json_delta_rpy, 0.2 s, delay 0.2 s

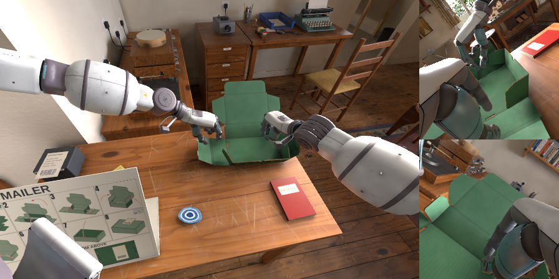R 762 85 871, 21 20 -96, 70 66 29, 0, tips 22 47 153, 25 69 154, 8 54 92. L 633 274 867, 14 -21 -97, -55 80 -25, 14, tips 21 -34 153, 23 -82 155, 9 -55 93. Base. Head 29 49. Camera 187 38 1438, 58 32 -75, 48 -88 0

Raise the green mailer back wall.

{"right": {"position": {"x": 0.3, "y": 0.4, "z": -6.4}}, "left": {"grip": 0.13}}
